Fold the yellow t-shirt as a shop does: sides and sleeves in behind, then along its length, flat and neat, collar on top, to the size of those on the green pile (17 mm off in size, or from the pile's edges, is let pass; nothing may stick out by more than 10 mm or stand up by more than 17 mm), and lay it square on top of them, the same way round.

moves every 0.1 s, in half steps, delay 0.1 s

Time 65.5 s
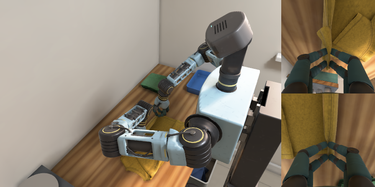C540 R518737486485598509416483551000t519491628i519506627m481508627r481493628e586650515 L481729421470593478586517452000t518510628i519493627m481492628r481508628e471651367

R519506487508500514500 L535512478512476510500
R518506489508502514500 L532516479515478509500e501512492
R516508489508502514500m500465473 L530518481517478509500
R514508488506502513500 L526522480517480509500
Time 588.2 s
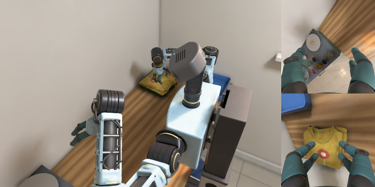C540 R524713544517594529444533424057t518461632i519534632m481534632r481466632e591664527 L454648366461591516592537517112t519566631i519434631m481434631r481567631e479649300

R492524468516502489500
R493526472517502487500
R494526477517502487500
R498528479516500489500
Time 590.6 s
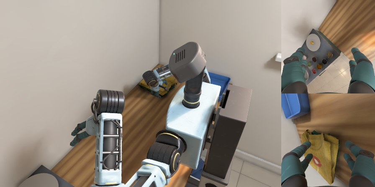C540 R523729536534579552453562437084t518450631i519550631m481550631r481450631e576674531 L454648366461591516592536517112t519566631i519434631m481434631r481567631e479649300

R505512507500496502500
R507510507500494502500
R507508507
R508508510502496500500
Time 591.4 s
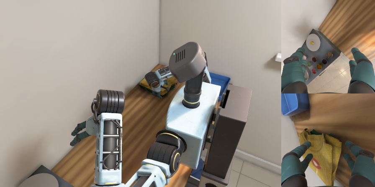C540 R525732539531579553455561435084t518450631i519550631m481550631r481450631e579673530 L454648366461591516592536517112t519566631i519434631m481434631r481567631e479649300

R508500512
R508500510
R507498507
R505494507
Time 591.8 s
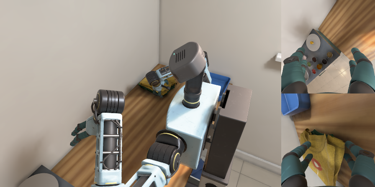C540 R526732541531579553455561435084t518450631i519550631m481551631r481450631e581672530 L454648366461591516592536517112t519566631i519434631m481434631r481567631e479649300

R505490505
R505488505
R505486505
R503486505m500499501
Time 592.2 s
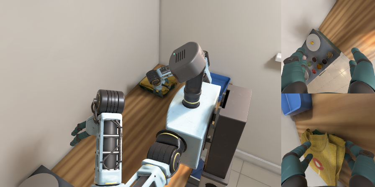C540 R526731542531579553455561435084t518450631i519550631m481551631r481450631e582671530 L454648366461591516592536517112t519566631i519434631m481434631r481567631e479649300

R505486505
R505488505
R507488507m500499500
R507490507
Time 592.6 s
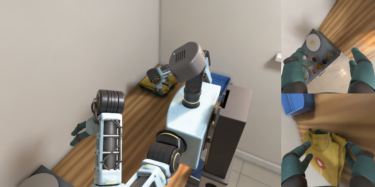C540 R527729543531579553455561435084t518450631i519550631m481551631r481450631e583670530 L454648366461591516592536517112t519566631i519434631m481434631r481567631e479649300

R506492509
R507494507
R507496507
R507498507
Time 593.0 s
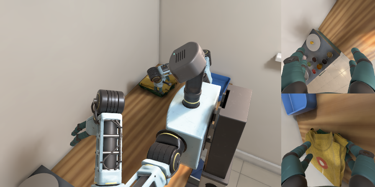C540 R528727544531579553455561435084t518450631i519550631m481551631r481450631e584670529 L454648366461591516592536517112t519566631i519434631m481434631r481567631e479649300

R506498509
R506498509
R506498509
R506498509
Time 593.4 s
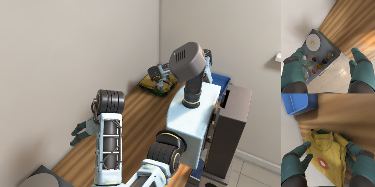C540 R529727546531579553455561435084t518450631i519550631m481551631r481450631e585669529 L454648366461591516592536517112t519566631i519434631m481434631r481567631e479649300

R506498509
R507500507
R507500507
R507500507m500499500
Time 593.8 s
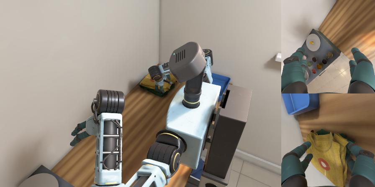C540 R529727547531579553455561435084t518450631i519550631m481551631r481450631e586668529 L454648366461591516592536517112t519566631i519434631m481434631r481567631e479649300

R506500509
R507500507
R505498505
hold
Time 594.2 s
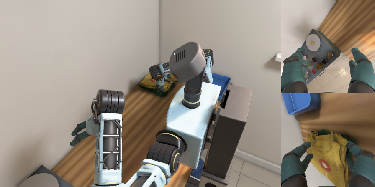C540 R530727549531579553455561435084t518450631i519550631m481550631r481450631e587668528 L454648366461591516592536517112t519566631i519434631m481434631r481567631e479649300

hold
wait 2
R497500493
R494500489
R493500482
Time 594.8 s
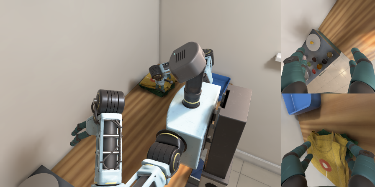C540 R530727549531579553455561435084t518450631i519550631m481550631r481450631e587668528 L454648366461591516592537517112t519566631i519434631m481434631r481567631e479649300

R491500482
R491500480
R489500480
R491500480
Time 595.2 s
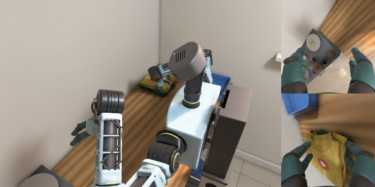C540 R529727546531579553455561435084t518450631i519550631m481550631r481450631e585669529 L454648366461591516592537517112t519566631i519434631m481434631r481567631e479649300

R491500480
R491500482
R491500482
R493500484
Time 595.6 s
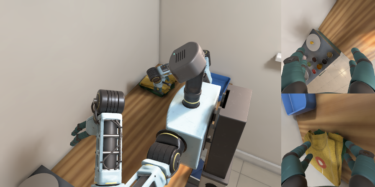C540 R527727543531579553455561435084t518450631i519550631m481550631r481450631e583670530 L454648366461591516592537517112t519566631i519434631m481434631r481567631e479649300

R495500485
R496500487
R497498491
R499496496500500502500
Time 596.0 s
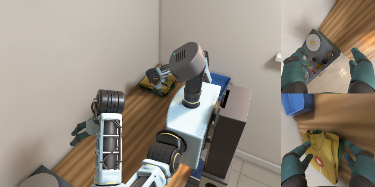C540 R525727540531579553455561435084t518450631i519550631m481550631r481450631e581671530 L454648366461591516592537517112t519566631i519434631m481434631r481567631e479649300

R500494498495500503500
R500488500493500507500
R500478500488500508500t500494500i500506500m500506500r500494500
R500470502488500508500t500485500i500516500m500516500r500484500
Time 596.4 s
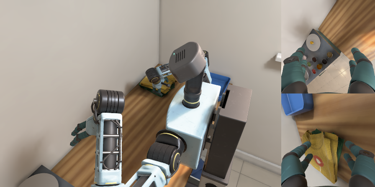C540 R525727540530580551454559434084t518450631i519550631m481550631r481450631e582671530 L454648366461591516592536517112t519566631i519434631m481434631r481567631e479649300

R501464504488502508500t500485500
R501462504488502508500
R501462506488502508500
R501466506486500508500
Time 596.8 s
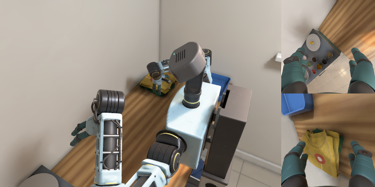C540 R525721540526585545451552430112t518435631i519565632m481565631r481435631e585668529 L454648366461591516592537517112t519566631i519434631m481434631r481567631e479649300

R501468508486500510500
R504470513484500511500
R507472519483500513500
R509474526481500513500
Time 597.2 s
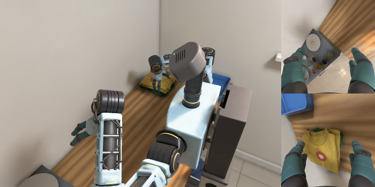C540 R524716541521590538449543426112t518434631i519566631m481566631r481434631e589665528 L454648366461591516592536517112t519566631i519434631m481434631r481567631e479649300

R511474530484500511500
R510476532484502511500
R512478533486502512500
R512478535486500512500
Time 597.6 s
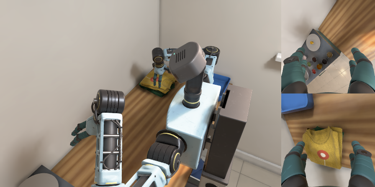C540 R526712546515595528446532422112t518434631i519566631m481566631r481434631e594663526 L454648366461591516592537517112t519566631i519434631m481434631r481567631e479649300

R514480533486500510500
R512480533488500508500
R511484530488500508500
R509488520
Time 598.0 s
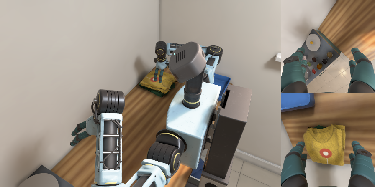C540 R528709552509598520444522420112t518434631i519566631m481566631r481434631e597661524 L454648366461591516592537517112t519566631i519434631m481434631r481567631e479649300

hold
hold
hold
hold
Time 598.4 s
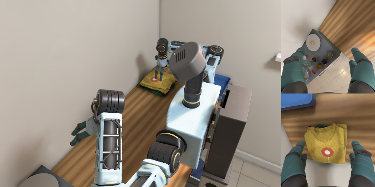C540 R528707554507598517444517419112t518434631i519566631m481566631r481434631e598661524 L454648366461591516592537517112t519566631i519434631m481434631r481567631e479649300

R500500498502500498500t500512500i500488500m500488500r500512500
R499502496
R497502491505500497500t500511500m500489500r500512500
R498504489507500495500t500510499i500491499m500490499r500511499
R498504487509500494500t500511500i500490500m500489500r500511500
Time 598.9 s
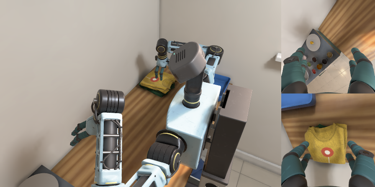C540 R528708554508598518444519420094t518445632i519556632m481555631r481445631e597661524 L454648366461591516592537517112t519566631i519434631m481434631r481567631e479649300

R497504485509500494500t500511500i500489500m500489500r500512500
R497506485509498494500t500512500i500489500m500488500r500512500
R495506485510498492500t500511500i500489500m500489500r500512500
R497508483512498492500t500511500i500489500m500489500r500512500
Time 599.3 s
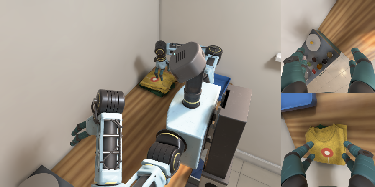C540 R527708552511597523445525421070t518458631i519545632m481544631r481457631e596662525 L454648366461591516592537517112t519566631i519434631m481434631r481567631e479649300

R495508483512500490500t500512500i500489500m500488500r500512500
R495510483514500490500t500512500i500489500m500488500r500512500
R495510483514498490500t500506500i500488500m500489500r500505500
R495512483514498490500t500504500i500494500m500494500r500505500
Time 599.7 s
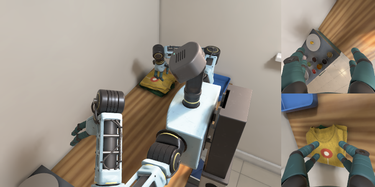C540 R526710550517594530447534422044t518473631i519532632m481531631r481471631e593663526 L454648366461591516592537517112t519566631i519434631m481434631r481567631e479649300

R495512483514498490500i500494500m500496500r500504500
R497514483514500488500t500506498i500493498m500493498r500508498
R497514483514498488500t500501500i500497500m500498500r500502500
R497516485514498488500i500499500
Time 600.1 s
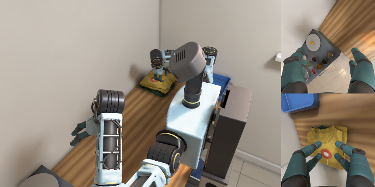C540 R526712547522590538450544425031t518477631i519524631m481523631r481477631e590665528 L454648366461591516592537517112t519566631i519434631m481434631r481567631e479649300

R497516485514498488500
R496516487517498487500t500499500m500501500
R498516487517500487500
R498516487516500489500e470512509
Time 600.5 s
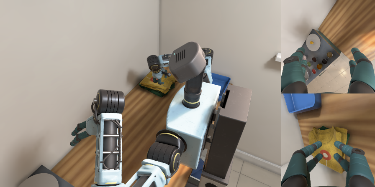C540 R525715545528584546454554429029t518477631i519523631m481522631r481477631e585667529 L454648366461591516592537517112t519566631i519434631m481434631r481567631e479649300

R498516487514498490500e472506507
R498516489512498492500e479502506
R499516492512498492500e479500506
R499516492511500494500e479496506
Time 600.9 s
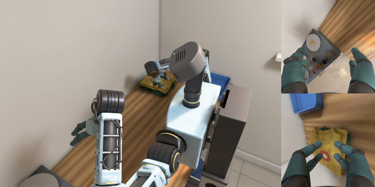C540 R524718544533578553459562434030t518477631i519523631m481523631r481477631e581669530 L454648366461591516592537517112t519566631i519434631m481434631r481567631e479649300

R499516492511500494500e479494506
R499516492509498496500e479494504
R501516494509498496500e479492504
R501516496507498495500e481494503
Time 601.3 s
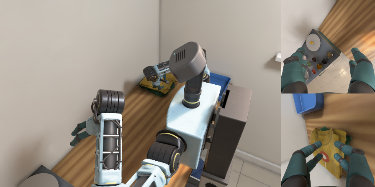C540 R524721542535573558461568438030t518477631i519523631m481523631r481477631e577668531 L454648366461591516592537517112t519566631i519434631m481434631r481567631e479649300

R501516496507500495500e479494504
R503514496507500495500e481496503
R501512496507500495500e481498503
R503510496507500497500e484500501
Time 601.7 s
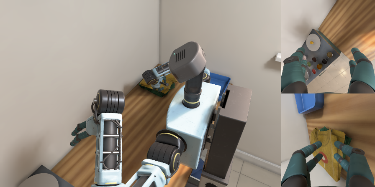C540 R524723542537569562464572441030t518477631i519523631m481523631r481477631e574667532 L454648366461591516592537517112t519566631i519434631m481434631r481567631e479649300

R503510496505500497500e486500501
R502510498504498499500e488500500
R502508498504498499500e490500500
R500504498502500498500e492500501
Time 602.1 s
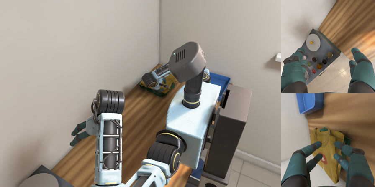C540 R524725542539566564466575443030t518477631i519523631m481523631r481477631e572667532 L454648366461591516592536517112t519566631i519434631m481434631r481567631e479649300

Re494500501
hold
R502500500
hold
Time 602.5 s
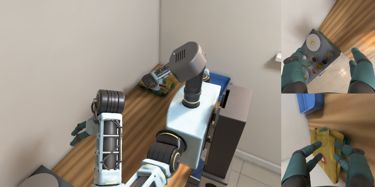C540 R524726541539565565466576444030t518477631i519523631m481523631r481477631e571667532 L454648366461591516592536517112t519566631i519434631m481434631r481567631e479649300

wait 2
R502502500
R502504500
R502506500
R502506500
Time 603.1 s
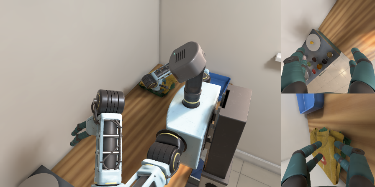C540 R524726542539565565466576444030t518477631i519523631m481523631r481477631e571667532 L454648366461591516592536517112t519566631i519434631m481434631r481567631e479649300

R504508501
R504508501
R504508503
R504508503
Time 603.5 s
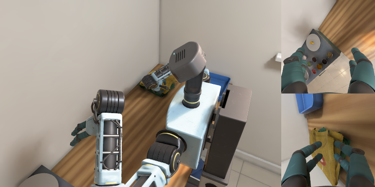C540 R524728542539565565466576444030t518477631i519523631m481523631r481477631e571667532 L454648366461591516592536517112t519566631i519434631m481434631r481567631e479649300

hold
R502506500
R502506500
R502506500
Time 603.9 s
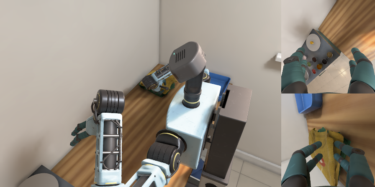C540 R525729542539565565466576444030t518477631i519523631m481523631r481477631e571668532 L454648366461591516592536517112t519566631i519434631m481434631r481567631e479649300

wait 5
Rm500501500
hold
hold
R504498501
R504498503
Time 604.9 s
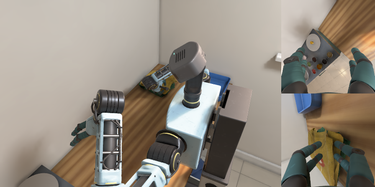C540 R525730542539565565466576444030t518477631i519523631m481523631r481477631e571668532 L454648366461591516592536517112t519566631i519434631m481434631r481567631e479649300

R503500505
R503500505
R505500505
R505500505
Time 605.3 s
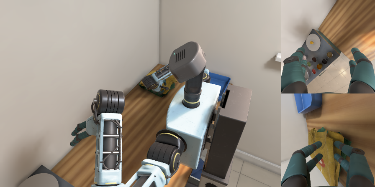C540 R525730543539565565466576444030t518477631i519523631m481523631r481477631e571668532 L454648366461591516592536517112t519566631i519434631m481434631r481567631e479649300

R505498505
R505498505m500500501
R505498505
R505500505
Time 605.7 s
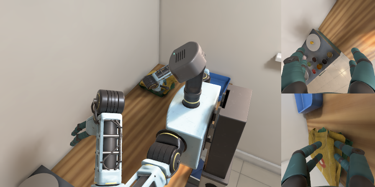C540 R526730544539565565466576444030t518477631i519523631m481523631r481477631e572668532 L454648366461591516592536517112t519566631i519434631m481434631r481567631e479649300

R505500505
hold
R503500505
R503500505
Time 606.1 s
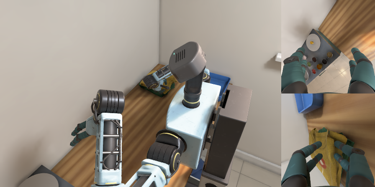C540 R526730545539565565466576444030t518477631i519523631m481523632r481477631e573668532 L454648366461591516592536517112t519566631i519434631m481434631r481567631e479649300

Rm500500499
hold
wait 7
R504502501
hold
